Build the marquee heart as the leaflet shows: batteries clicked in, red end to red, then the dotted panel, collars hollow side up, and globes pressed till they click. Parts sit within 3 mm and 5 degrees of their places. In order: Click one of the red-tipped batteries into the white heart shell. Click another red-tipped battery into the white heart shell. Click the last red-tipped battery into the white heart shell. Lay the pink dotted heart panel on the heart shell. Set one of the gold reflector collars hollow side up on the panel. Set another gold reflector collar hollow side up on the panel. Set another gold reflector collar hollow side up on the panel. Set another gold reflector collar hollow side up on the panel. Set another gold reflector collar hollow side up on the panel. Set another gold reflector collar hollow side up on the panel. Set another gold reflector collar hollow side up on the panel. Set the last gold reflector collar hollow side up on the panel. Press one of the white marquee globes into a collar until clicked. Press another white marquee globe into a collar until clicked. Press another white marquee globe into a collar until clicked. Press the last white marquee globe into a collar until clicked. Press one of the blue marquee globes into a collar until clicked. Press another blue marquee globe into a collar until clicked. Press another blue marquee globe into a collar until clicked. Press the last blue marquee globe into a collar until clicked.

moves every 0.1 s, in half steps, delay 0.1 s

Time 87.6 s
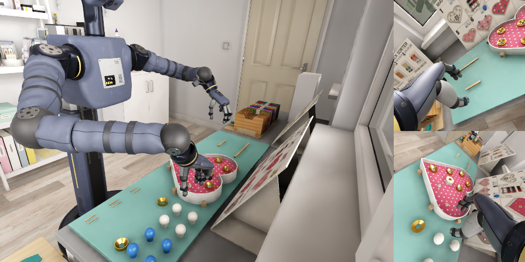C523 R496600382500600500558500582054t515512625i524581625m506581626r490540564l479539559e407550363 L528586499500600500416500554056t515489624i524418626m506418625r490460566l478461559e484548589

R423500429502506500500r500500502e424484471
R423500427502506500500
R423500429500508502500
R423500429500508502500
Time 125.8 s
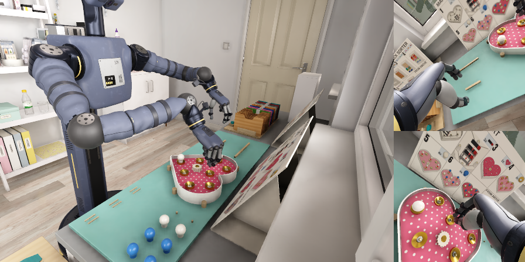C523 R515599414500600500584500447000t515540624i524553625m506553625r490541561l478541555e428558379 L529586500500600500416500554056t515489624i524418626m506418625r490460566l478461559e484548589

R468502412t500475500i500522500m500524500r500498503
R466502404i499518499m500518500r500499503l500500502e437484450
R463502402i499511500e435482452
R464502404i499505500e435484458
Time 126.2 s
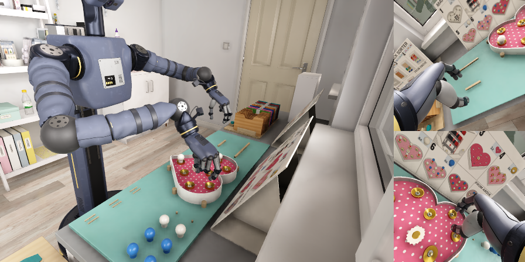C523 R508599393500600500584500446046t515516624i524576626m506577626r490539565l478540558e415556368 L528586500500600500416500554056t515489624i524418626m506418625r490460566l478461559e484548590

R466502404i500502500m500501500r500501501l501499501e438484464
R465502402500502500500e440482470
R465502402e442482474
R466502404l500499501e444482478
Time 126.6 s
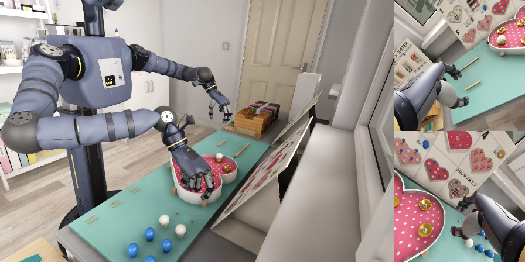C523 R500600372500600500584500446048t515515624i524578626m506578626r490540566l479540559e402552361 L528586500500600500416500554056t515489624i524418626m506418625r490460566l478461559e484548590

R466504408e449484481
R473510430e463490488
R483514455e478496493
R493510478
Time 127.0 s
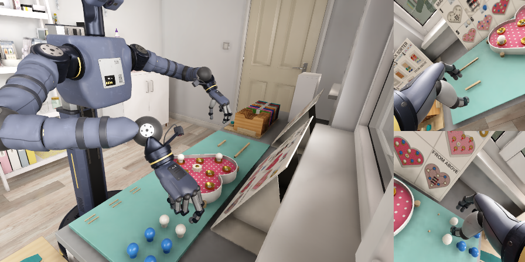C523 R495601357500600501584500446048t515515624i524578626m506578626r490540566l478539559e394549358 L528586499500600500416500554056t515489624i524418626m506418625r490460566l478461559e484548590

hold
hold
hold
hold
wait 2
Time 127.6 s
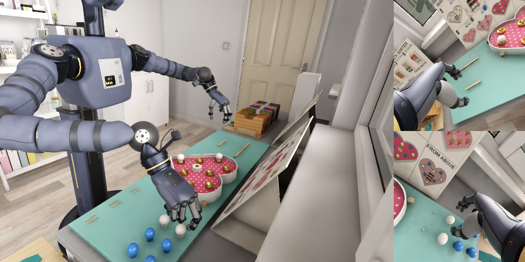C523 R494602356500600500584500446048t515515624i524578626m506578626r490540566l478539559e393549358 L528586500500600500416500554056t515489624i524418626m506418625r490460566l478461559e484548589

hold
R502514500500500498500t500504501i500495500m500495500
R502528502t500505501i500494500
R502534502t500505500i500494500m500494500
R500528500t500505500i500494500m500494500
